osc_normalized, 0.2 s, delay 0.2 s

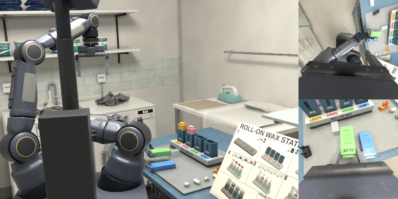R 387 -288 67, 8 -70 -71, -99 -12 0, 47. L 374 -54 457, 0 0 -100, 0 -100 0, 110. Base. Camera -1096 -148 622, 98 -10 -20, -11 -99 -4

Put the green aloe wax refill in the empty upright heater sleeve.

[0.008, -0.024, 0.110, 0.053, 0.021, 0.162, 0.25, 0.000, 0.000, 0.000, 0.000, 0.000, 0.000, -1.00, 0.000, 0.000, 0.000]
